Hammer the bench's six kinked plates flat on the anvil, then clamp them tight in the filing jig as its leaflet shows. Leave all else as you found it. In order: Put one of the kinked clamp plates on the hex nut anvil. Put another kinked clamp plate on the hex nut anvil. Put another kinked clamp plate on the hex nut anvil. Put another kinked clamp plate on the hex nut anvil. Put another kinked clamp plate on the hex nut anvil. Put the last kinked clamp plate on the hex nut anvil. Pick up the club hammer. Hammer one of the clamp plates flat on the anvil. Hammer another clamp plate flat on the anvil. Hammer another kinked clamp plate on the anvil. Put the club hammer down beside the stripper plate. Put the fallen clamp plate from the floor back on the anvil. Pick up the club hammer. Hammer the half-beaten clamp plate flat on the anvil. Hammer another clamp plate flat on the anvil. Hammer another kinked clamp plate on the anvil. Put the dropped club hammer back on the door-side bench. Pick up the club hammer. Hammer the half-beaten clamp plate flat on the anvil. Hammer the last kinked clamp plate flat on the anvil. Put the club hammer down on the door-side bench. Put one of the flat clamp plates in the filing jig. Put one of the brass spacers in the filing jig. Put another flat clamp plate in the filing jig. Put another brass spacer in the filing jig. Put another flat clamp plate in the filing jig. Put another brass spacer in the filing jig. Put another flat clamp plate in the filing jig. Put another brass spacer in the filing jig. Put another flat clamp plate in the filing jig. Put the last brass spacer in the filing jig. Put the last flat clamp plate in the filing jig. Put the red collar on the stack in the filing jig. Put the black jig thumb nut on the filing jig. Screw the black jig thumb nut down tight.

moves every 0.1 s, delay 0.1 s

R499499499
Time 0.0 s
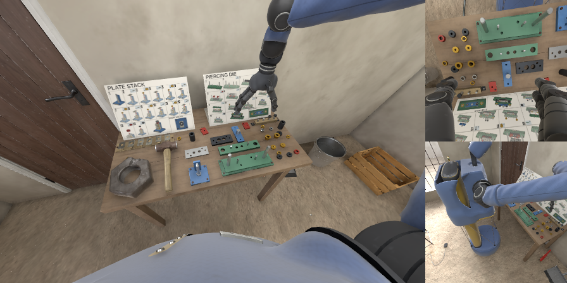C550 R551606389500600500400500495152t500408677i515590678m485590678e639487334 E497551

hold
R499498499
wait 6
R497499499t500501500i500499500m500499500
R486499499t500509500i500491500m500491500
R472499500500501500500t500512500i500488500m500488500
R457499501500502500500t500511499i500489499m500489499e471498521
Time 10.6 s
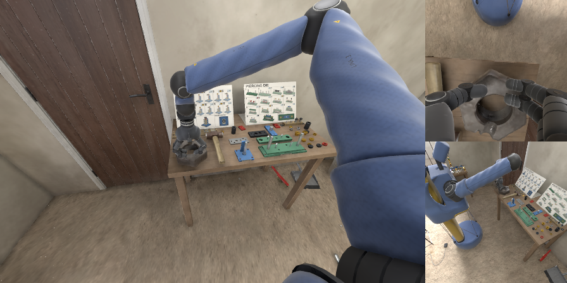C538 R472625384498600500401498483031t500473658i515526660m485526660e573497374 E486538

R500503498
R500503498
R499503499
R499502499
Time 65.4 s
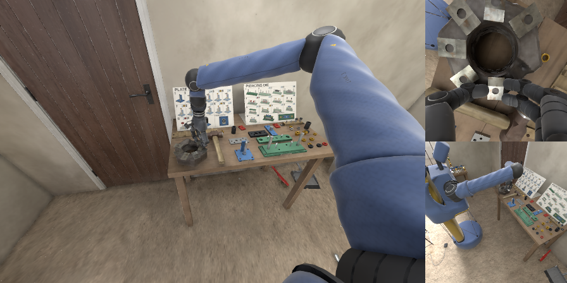C538 R482629413499600501447498585025t500475659i515522660m485522660e581510378 E486538

Rt500497500m500504500
Ri500503500
hold
hold
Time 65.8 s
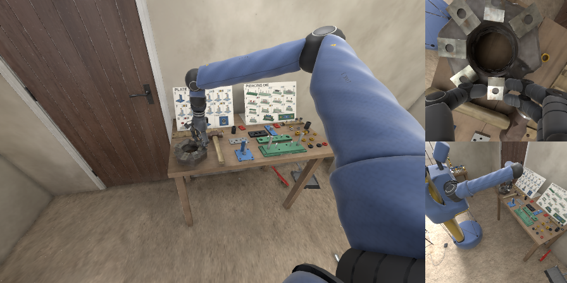C538 R482629413499600501447498585031t500472659i515526660m485526660e581510378 E486538

hold
R499497499t500501500
R499485499
R499469499e501477492
R499459498e497463487
R499457498e497464486
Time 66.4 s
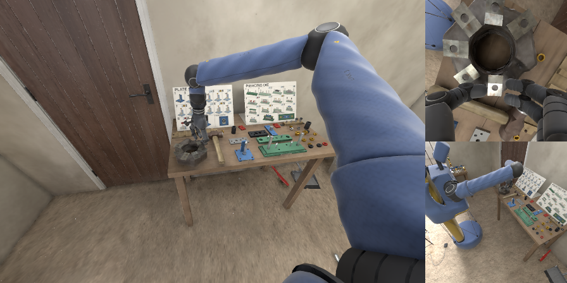C538 R482621413499600502447498585030t500473659i515526660m485526660e581501374 E486538

R500472498
R500487500
R500498500
hold
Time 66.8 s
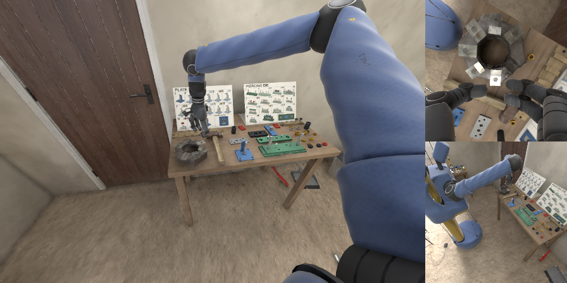C538 R483611413499600502447498585030t500473659i515526660m485526660e581496372 E486538

hold
hold
R499498498
hold
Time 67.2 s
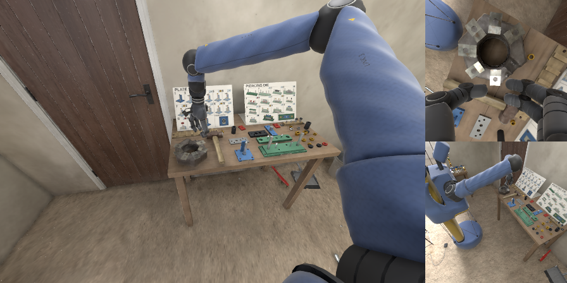C538 R483611413499600501447498585030t500473659i515526660m485526660e581496372 E486538

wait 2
Rt500495505i500505505m500505505
Rt500480515i500522516m500523515
Rt500455520i500546519m500546519
Rt500447513i500550512m500550512
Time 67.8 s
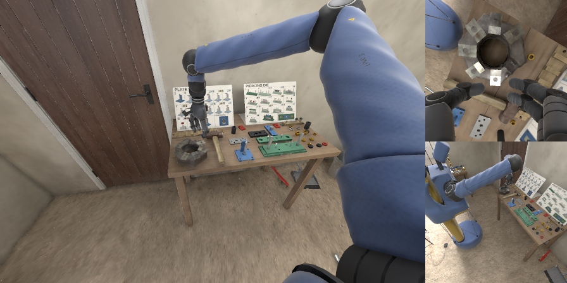C538 R482611413499600501447498585074t500452674i515548676m485549676e580496372 E486538

Ri500541502m500541502
Rt500478497
Rt500490497i500510498m500510498
hold
